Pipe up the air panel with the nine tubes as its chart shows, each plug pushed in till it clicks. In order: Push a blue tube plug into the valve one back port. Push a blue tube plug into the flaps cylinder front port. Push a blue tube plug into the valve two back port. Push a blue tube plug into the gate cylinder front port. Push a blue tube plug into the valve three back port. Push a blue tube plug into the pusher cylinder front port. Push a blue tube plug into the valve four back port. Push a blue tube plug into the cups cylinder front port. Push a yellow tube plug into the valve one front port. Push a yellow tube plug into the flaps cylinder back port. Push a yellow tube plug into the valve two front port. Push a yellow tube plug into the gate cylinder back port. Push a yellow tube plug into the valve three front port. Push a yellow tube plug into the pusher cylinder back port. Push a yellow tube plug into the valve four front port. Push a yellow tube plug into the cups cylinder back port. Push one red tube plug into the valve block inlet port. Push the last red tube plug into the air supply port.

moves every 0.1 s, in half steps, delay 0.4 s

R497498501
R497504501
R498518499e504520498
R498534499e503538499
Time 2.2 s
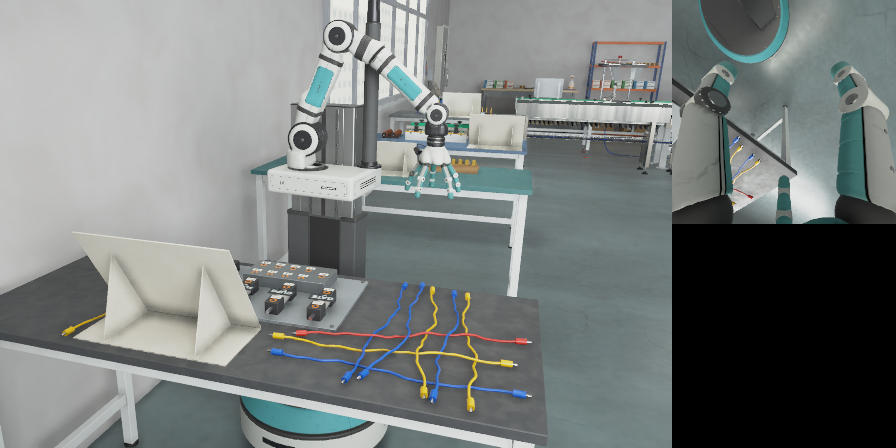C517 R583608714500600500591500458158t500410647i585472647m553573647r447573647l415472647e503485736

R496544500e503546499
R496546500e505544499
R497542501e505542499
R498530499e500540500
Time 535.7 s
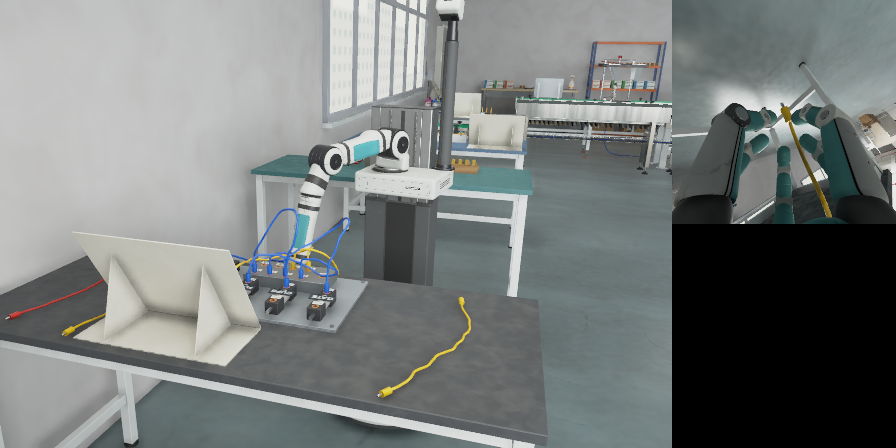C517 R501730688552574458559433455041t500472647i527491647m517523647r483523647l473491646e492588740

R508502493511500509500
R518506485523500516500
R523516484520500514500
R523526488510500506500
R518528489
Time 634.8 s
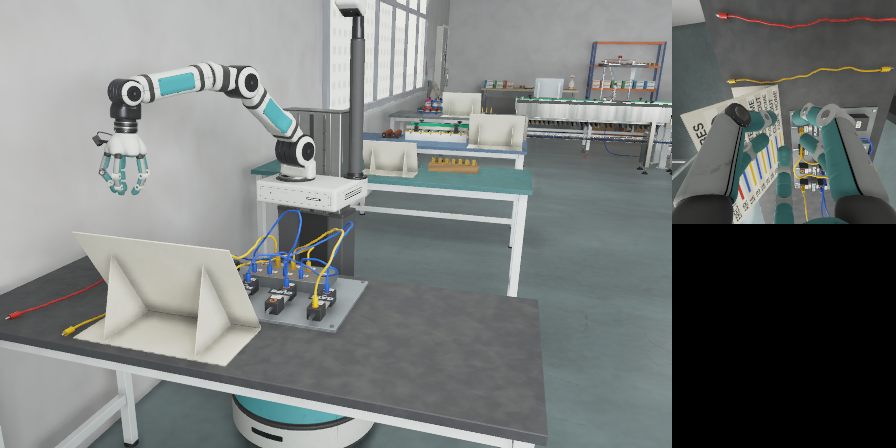C517 R359587622493600493599508513037t500474647i526492647m516522647r485521647l475492647e426520707

R501498510493602500500t500505497i493502496m496495496r505494496l508502496
R502500513494602499500t500501499i498501499m499499499r501499499l502500499
R502508517497602498500t500500501i499500500l501500500
R500532535502600497500t500499501m500500501l500500501
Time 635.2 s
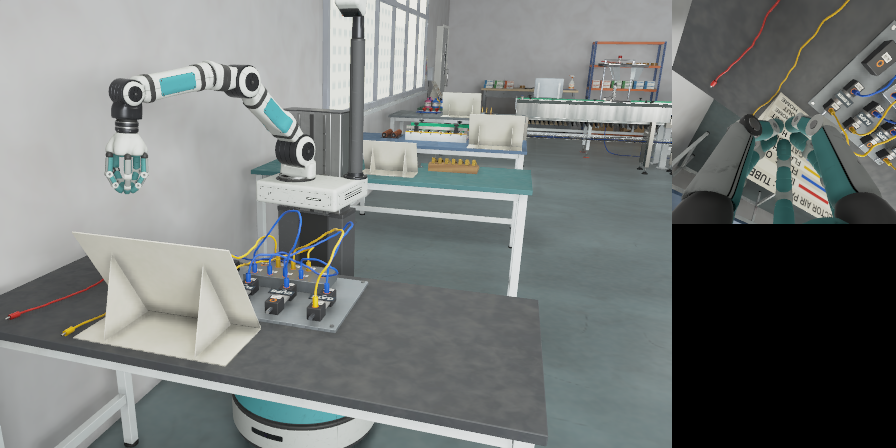C517 R359587624492600497573504432013t500486647i514495647m508511647r491512647l485495647e426520708

R500558556509592496500
R498578571516566493500
R500592579520538489500
R500598583522518485500
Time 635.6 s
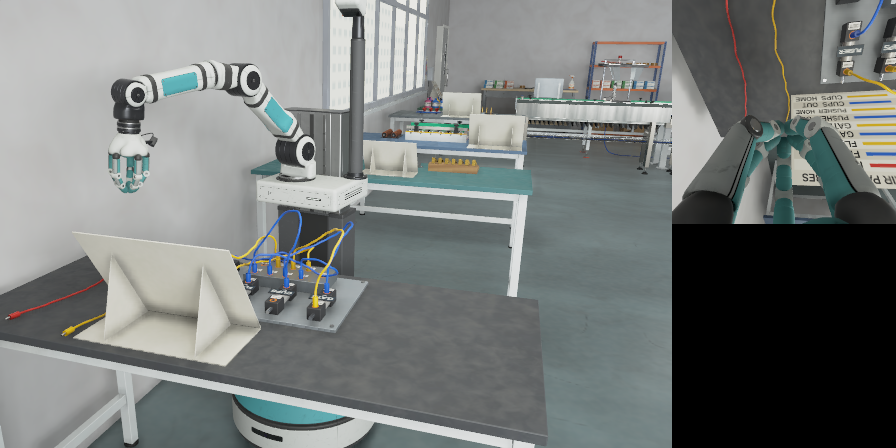C517 R359589627491600500504501400009t500488647i512496647m507510646r492510646l488496647e426519708

R498598582522506483500
R498598582519502483500
R500592576518502485500
R500574563512500491500
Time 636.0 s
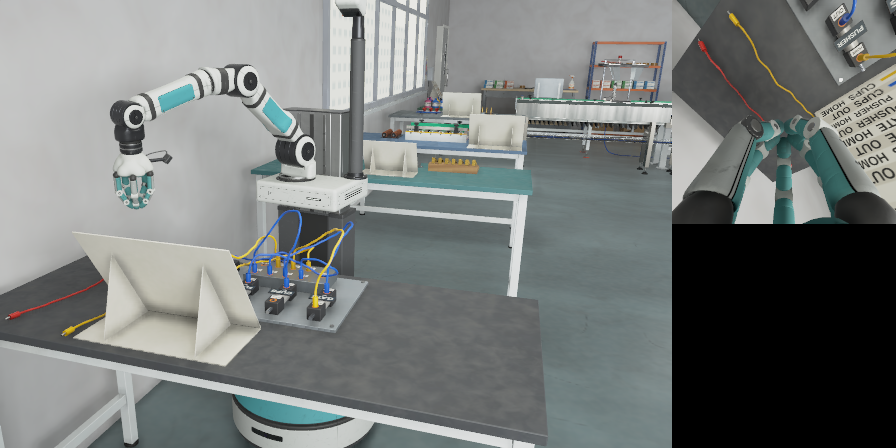C517 R359605641498599514463512408009t500487647i512496647m507510647r492510647l488496647e424520709

R501552547
R504524525
R502506508
hold
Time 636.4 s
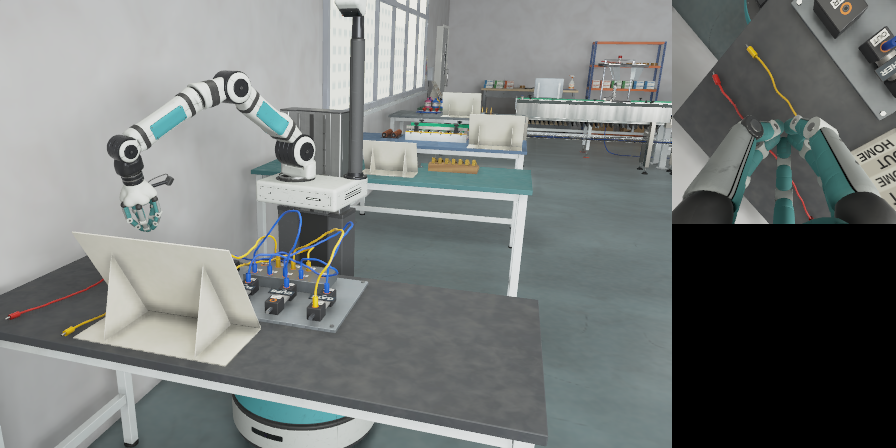C517 R359626659511595528463530412009t500487647i512496647m507510647r492510647l488496647e417526708

hold
hold
hold
R502496501
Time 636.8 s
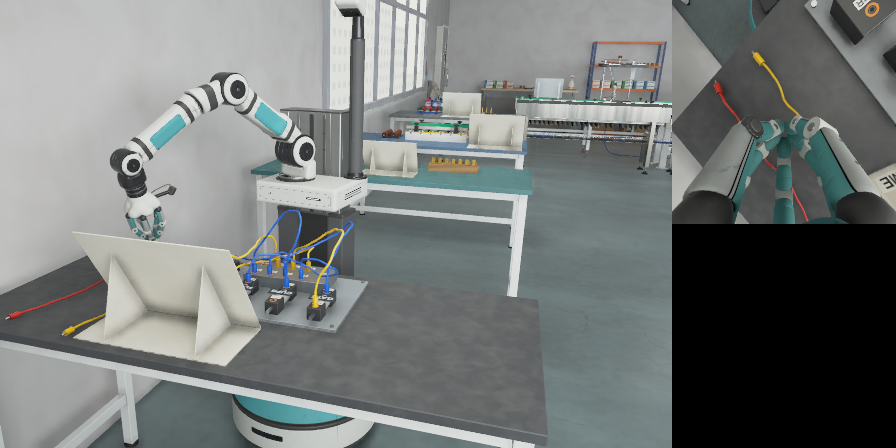C517 R359634665512595530463533413009t500487647i512496647m507510647r492510647l488496647e416526709

hold
hold
hold
R504530509
R509562517
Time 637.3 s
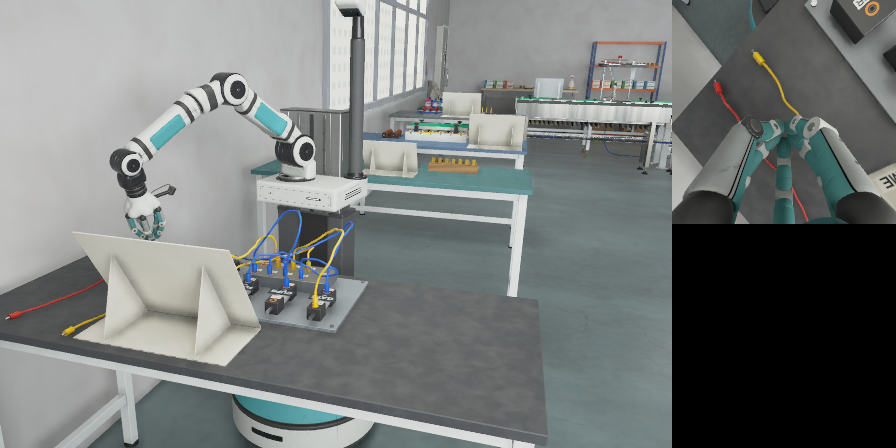C517 R359633665512595530463533413009t500487647i512496647m507510647r492510647l488496647e416526709

R510582522
R507588523
R508584521
R508574518
R506558513
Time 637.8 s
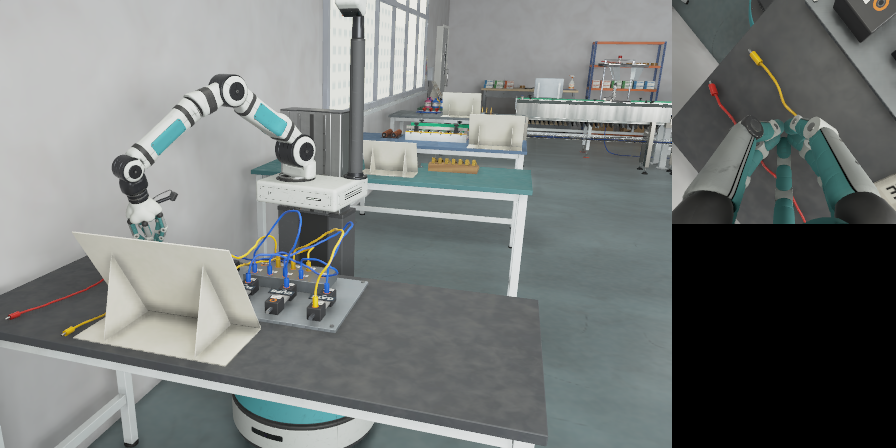C517 R361643667512595530464533413009t500487647i512496647m507510647r492510647l488496647e414529708

R505544512
R517522531
R531506558500496500500
R542500575500494500500
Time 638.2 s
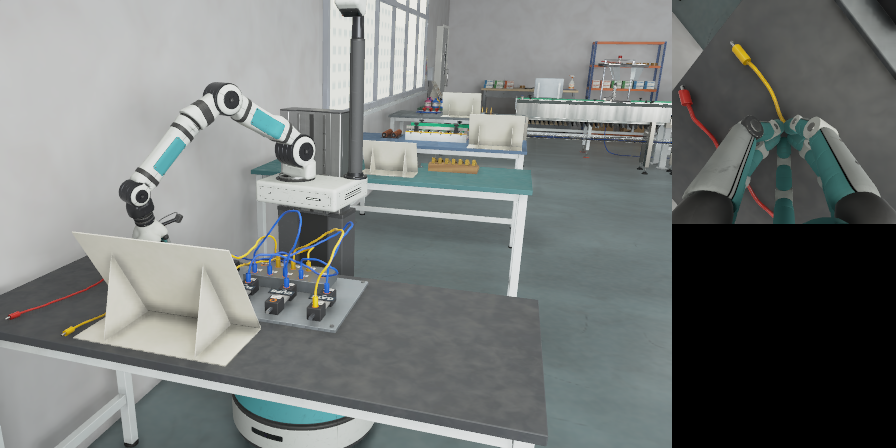C517 R362661671513594530464533413009t500487647i512496647m507510647r492510647l488496647e410536705

R547500583500494500500
R547500586500494500500r500500501
R546500585501494498500
R541500577501494498500
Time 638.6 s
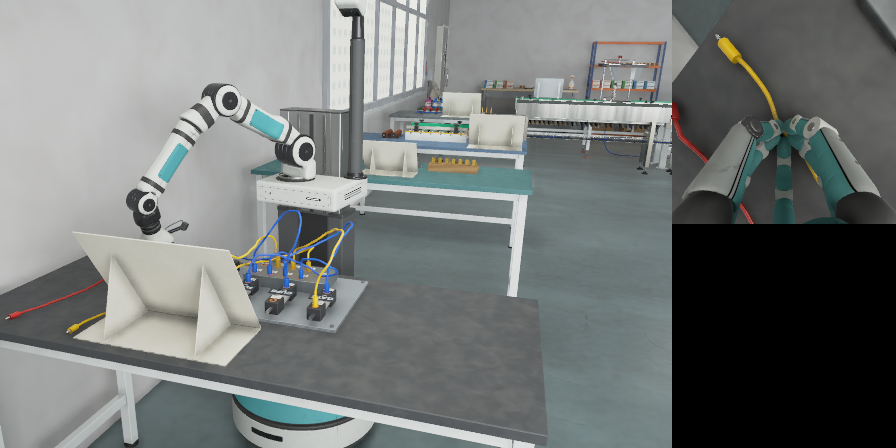C517 R366665679512595530465532412008t500487647i512496647m507510647r493510646l488496647e411530709

R534500564500494500500m499500500
R522500538r499501502
R510500515
hold
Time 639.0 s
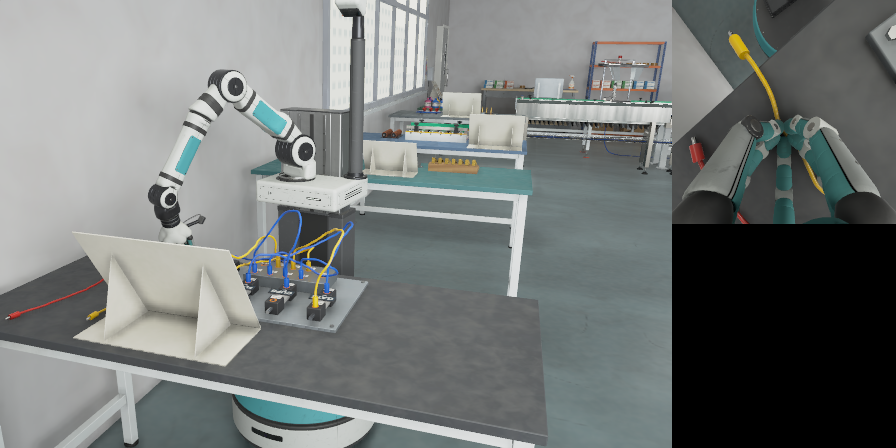C517 R376665697510595530469532410008t500487647i512496647m508510647r494509646l488496647e415521716

Rr498502501
hold
Rt500499500i501500500m500502500r497504501l499500500
R501496503t500495500i504499500m502505500r494507501l496499500
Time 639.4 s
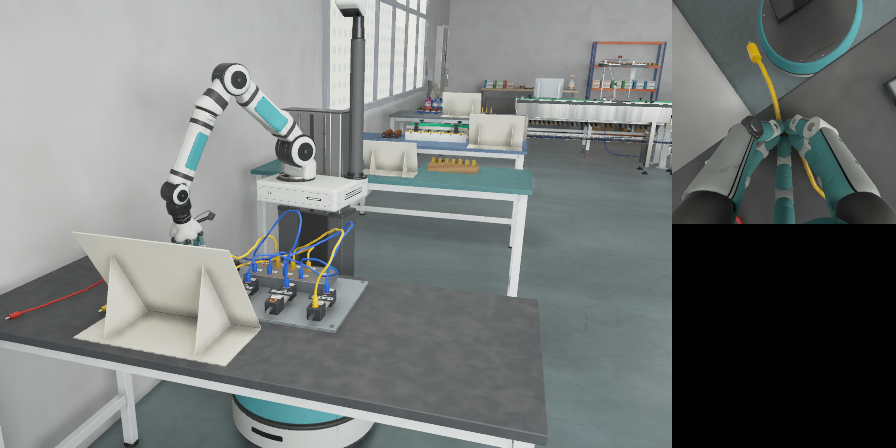C517 R380665703509595530471531410008t500487647i512496647m508510647r494509647l488496647e416519718

R501492503t500492500i507498500m505509500r492511501l493498500
R501486503t500490500i510497500m507510500r491512500l490497500
R501480503t500489500i511496500m508509500l489496500
R506470510t500492500i509497500m506506500l491497500
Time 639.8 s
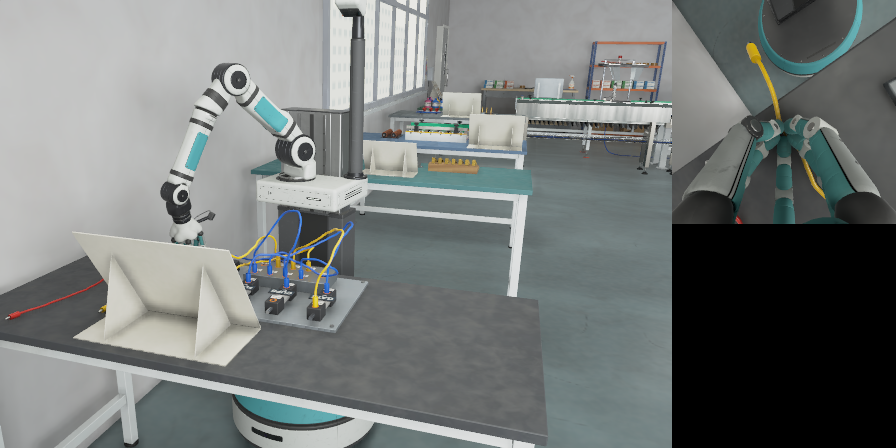C517 R380665703509595530471532410010t500487647i513496647m507510647r493510646l487496647e416519718

R512466523497500501500
R524478546492502502500
R534494569489504503500
R538502578488504505500
